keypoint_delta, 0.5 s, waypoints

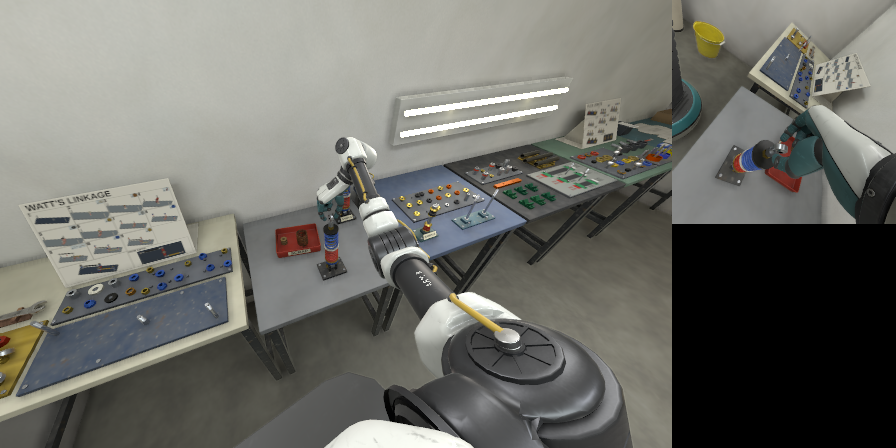R -19 502 572, 0 100 0, -95 0 -31, 11, tips 15 29 124, 15 67 125, 7 43 74, -10 40 66, -21 39 60. Base. Head -32 43. Camera 806, 0 68 73, 100 0 0

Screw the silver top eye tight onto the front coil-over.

R499501501495499488511499511t499507500i500494500m500500500r500500500l500500500 B500500500 E501500
